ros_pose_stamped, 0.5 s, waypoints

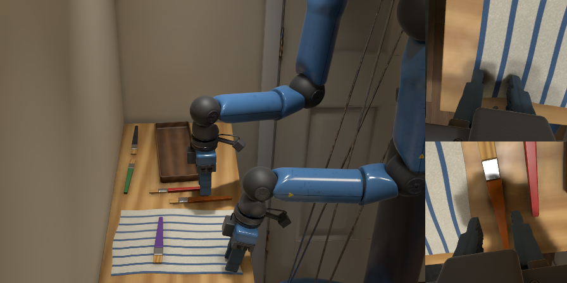R 422 -109 54, 0 0 -100, -15 -99 0, 37. L 418 147 16, 24 -5 -97, -23 -97 0, 30. Base. Camera 726 1161 978, -21 -83 -52, -97 24 1
right_pose: {position: {x: 0.4224, y: -0.1087, z: 0.0535}, orientation: {x: -0.997, y: 0.073, z: -0.001, w: 0.001}}
right_gripper: {position: 0.0366}
left_pose: {position: {x: 0.4184, y: 0.1470, z: 0.0164}, orientation: {x: 0.986, y: -0.113, z: 0.124, w: 0.013}}
left_gripper: {position: 0.0304}
base: {forward: 0.0000, left: 0.0000, turn_left: 0.000}

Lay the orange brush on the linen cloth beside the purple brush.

right_pose: {position: {x: 0.4320, y: -0.1139, z: 0.0148}, orientation: {x: -0.997, y: 0.072, z: -0.002, w: 0.002}}
right_gripper: {position: 0.0316}
left_pose: {position: {x: 0.4186, y: 0.1470, z: 0.0144}, orientation: {x: 0.986, y: -0.113, z: 0.122, w: 0.013}}
base: {forward: 0.0002, left: -0.0001, turn_left: 0.000}
